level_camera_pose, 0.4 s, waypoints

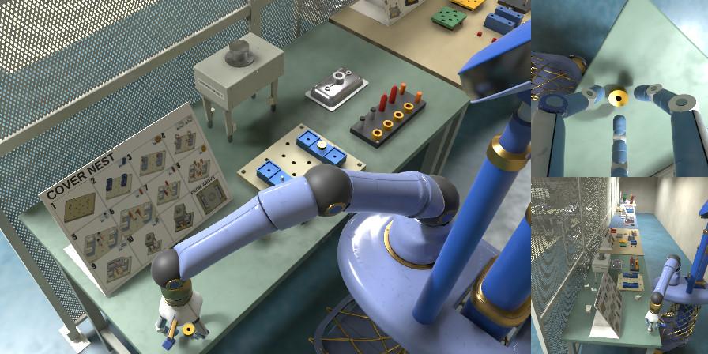R -173 1115 505, 1 100 0, -78 1 63, 42, tips 0 -29 147, 25 14 146, -25 15 146. Base. Camera 1146, 0 76 65, 100 0 0
R457779376501600500422501563042t500500500i500500500m500500500 B500500500

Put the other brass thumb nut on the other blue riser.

R457782376501600500422501563043i501500500m499500500
